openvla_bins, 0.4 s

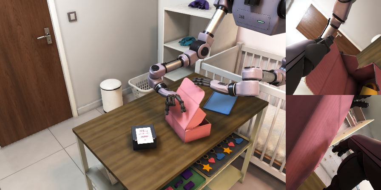R 167 87 1224, 12 98 -15, 64 -20 -75, 96, tips 15 -10 123, 26 104 125, 5 104 125, -11 40 66, -27 38 59. L 326 5 1191, -47 59 66, 59 76 -26, 29, tips 55 -104 74, 30 -143 97, 5 -153 102, -20 -145 98, -44 -122 85. Base. Camera 1656, -3 -85 -52

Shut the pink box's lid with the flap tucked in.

128 130 129 128 128 128 255 128 128 128 128 128 128 128 128 128 128 128 128 128 128 128 131 139 137 128 127 129 77 128 128 128 128 128 128 128 128 128 128 128 128 128 128 128 128 128 128
